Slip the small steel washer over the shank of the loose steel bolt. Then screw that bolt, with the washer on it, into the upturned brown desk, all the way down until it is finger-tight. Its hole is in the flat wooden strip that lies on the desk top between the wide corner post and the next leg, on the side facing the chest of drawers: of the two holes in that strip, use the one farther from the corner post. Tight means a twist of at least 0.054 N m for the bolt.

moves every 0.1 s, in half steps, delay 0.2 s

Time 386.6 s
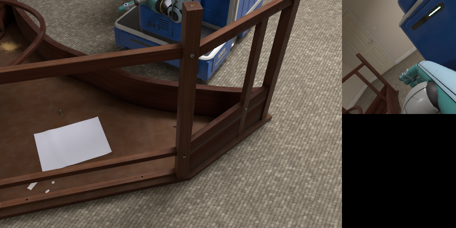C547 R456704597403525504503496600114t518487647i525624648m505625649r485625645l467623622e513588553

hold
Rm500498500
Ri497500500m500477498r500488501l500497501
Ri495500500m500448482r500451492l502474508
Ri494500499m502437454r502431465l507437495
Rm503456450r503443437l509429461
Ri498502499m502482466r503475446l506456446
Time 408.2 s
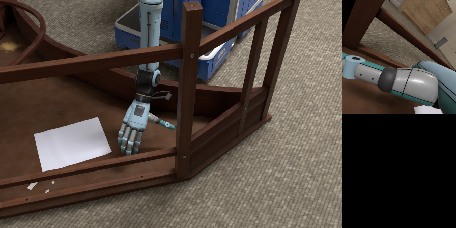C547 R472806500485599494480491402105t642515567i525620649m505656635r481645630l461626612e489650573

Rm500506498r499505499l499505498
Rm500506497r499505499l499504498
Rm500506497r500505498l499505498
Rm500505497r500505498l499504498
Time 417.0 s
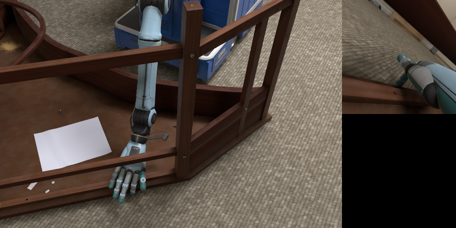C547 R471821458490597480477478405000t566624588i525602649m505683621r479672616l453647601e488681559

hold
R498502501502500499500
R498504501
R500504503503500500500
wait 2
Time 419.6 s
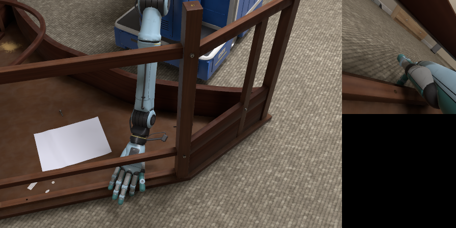C547 R470822458490598481477479405000t566624588i524602650m505683621r479672616l453647601e488683560

R499504498i502500499
Ri502502498
R500504500502500499500
hold
Ri499501500
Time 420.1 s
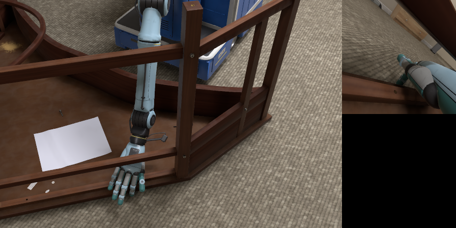C547 R470823458490598481477479405001t566624588i526602648m505683621r479672616l453647601e488684560

Ri498499501
Ri497495502
R500500497502500499500i497493502
R500502497504500499500i498493502
R505504496i500494501
R507504497i502498500
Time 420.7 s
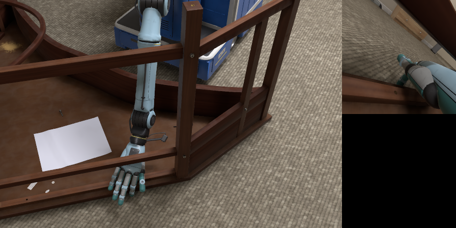C547 R470822457490598481477479405000t566624588i524601650m505683621r479672616l453647601e488684560

R511506494504500499500i504503498
R514506492506498498500i506507498
R515504490i506507498
R515504490504496499500i505508498
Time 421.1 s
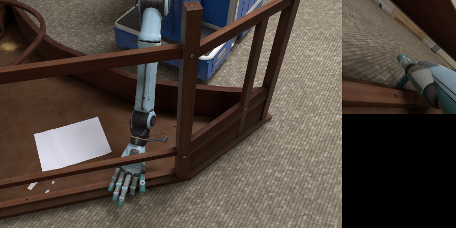C547 R471822456490598482477480405000t566624588i524599650m505683621r479672616l453647601e488684559

R515502490503496500500i501505499
R515500490503494500500i496501501
R517498492i492493502
R516500495503494498500i492493502
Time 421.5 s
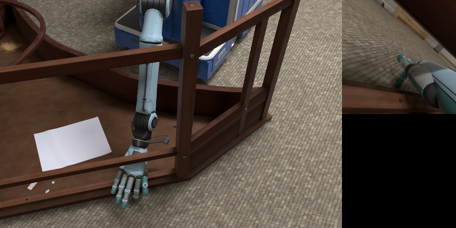C547 R474823455491598484478482404003t566624588i530608647m505683621r479672616l453647601e489685559

R516502498i494493502
R514502499503494498500i499491502
R513504500i505490501
R511504501503496498500i507492500
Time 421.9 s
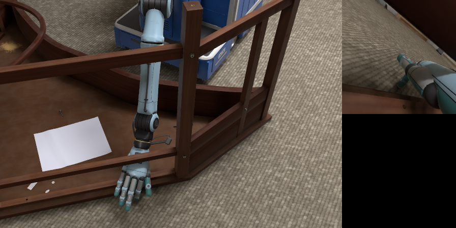C547 R476822453492598484481483403001t566624588i519604649m505683621r479672616l453647601e490685559

Ri507499499
R505508506502498499500i507504498
Ri508507498
Ri506507498
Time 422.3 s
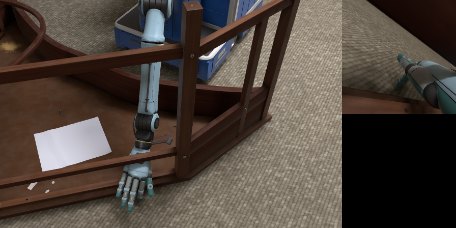C547 R478822452494599485483484403000t566624588i524599650m505683621r479672616l453647601e491685559

Ri501505499
Ri494501501
Ri492493502
Ri492493502
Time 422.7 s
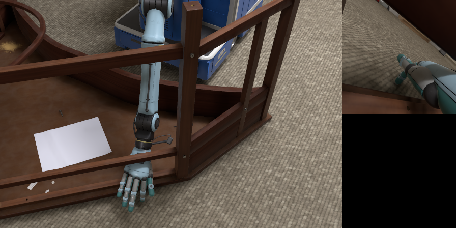C547 R478823453494599485483484403003t566624588i531607647m505683621r479672616l453647601e491686560

R498502501i493492502
Ri496491501
Ri499490501
Ri504492500
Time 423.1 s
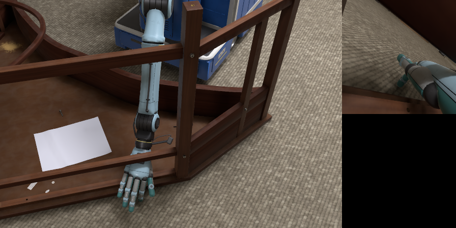C547 R479822453494599484484483403001t566624588i522604650m505683621r479672616l453647601e491686560

Ri507496499
Ri507502499
R503506507502498499500i507504498
R508506507502496499500i506503498
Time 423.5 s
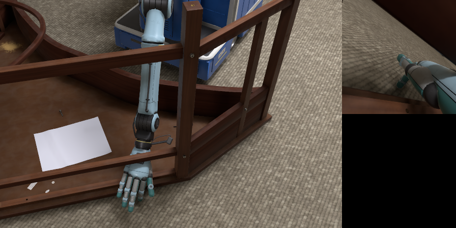C547 R478822452494598484483483403000t566624588i524601650m505683621r479672616l453647601e491686560

R512504506500492500500i502501499
R515502506499490498500i497497500
R519502508498488497500i493494502e500498503
R523504510498488497500i493493502e499494496
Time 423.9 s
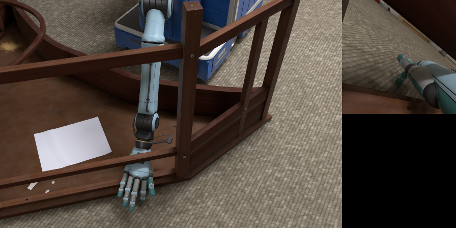C547 R479823453494599484485483403002t566624588i530605648m505683621r479672616l453647601e491687561

R527504509498488497500i493493502
R532504511499488496500i496491501
R533506512499488496500i501491501
R531506513502490496500i507492500
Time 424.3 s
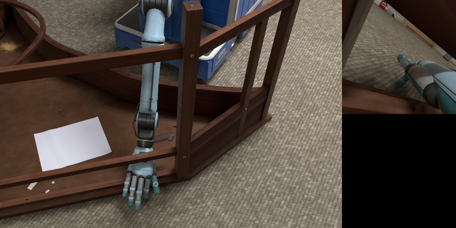C547 R483822454496598481491481402001t566624588i521603650m505683621r479672616l453647601e491686561

R532506515502492496500i507499499
R532506515505494496500i507504498
R532506515505494496500i508506498
R531504513503494498500i507506498e510496503
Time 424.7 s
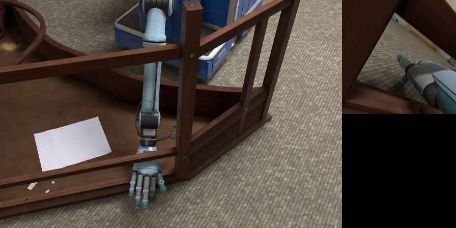C547 R488822455499598480496480402000t566624588i524599650m505683621r479672616l453647601e492684560

R531502513502492496500i502503500e507496502
R530500512502492493500i495498502
R526498507503492490500i492493502
R522500508506492488500i492493502
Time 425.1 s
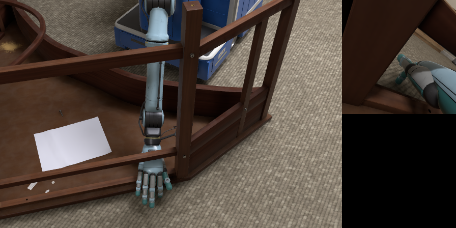C547 R493823458502598481499481402003t566624588i531607647m505683621r479672616l453647601e494683560

R516502510507490487500i493490501
R513502510508490484500i497489501
R512504511508492484500i502488500
R512506511509494483500i507492500
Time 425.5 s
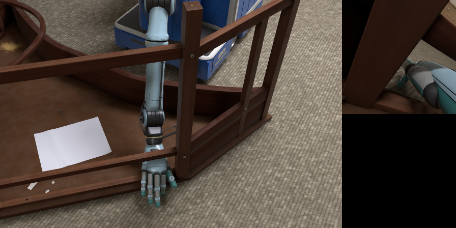C547 R497822459508598483503482402001t566624588i520604650m505683621r479672616l453647601e493681558

R512506511510496484500i507499499
R513508513510496484500i507504498
R516506513510498484500i508507498
R516504510509500483500i506507499
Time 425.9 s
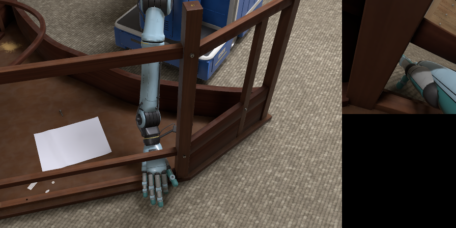C547 R499822460518597486505485401000t566624588i524598650m505683621r479672616l453647601e490680555

R513502507508502484500i502505500
R511500504507502487500i495499502
R508500504507502489500i492493502
R505500503505502491500i492493502e499508508
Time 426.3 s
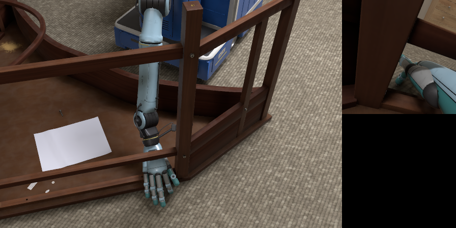C547 R502823462527596491504489401003t566624588i531607648m505683621r479672616l453647601e489680554

R504504505i493490501
Ri494487500
Ri496486499
Ri499489499
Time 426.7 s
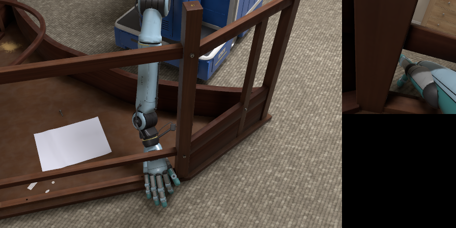C547 R504822462533594492503491400002t566624588i524605650m505683621r479672616l453647601e488681555

Ri503492499
Ri506494499
Ri506494499
Ri506496500
